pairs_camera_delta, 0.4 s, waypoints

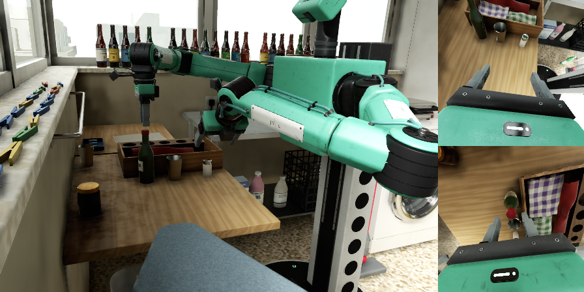R -240 -82 1098, -4 96 28, -34 -28 90, 47. L -12 -14 942, -27 48 83, 94 -6 34, 89. Camera 450, 3 -96 -28

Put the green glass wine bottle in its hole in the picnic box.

R: position x=-3 y=+47 z=+14 rotation rx=+0.1 ry=+0.0 rz=-0.1 grip=-8 | L: position x=+0 y=+0 z=+0
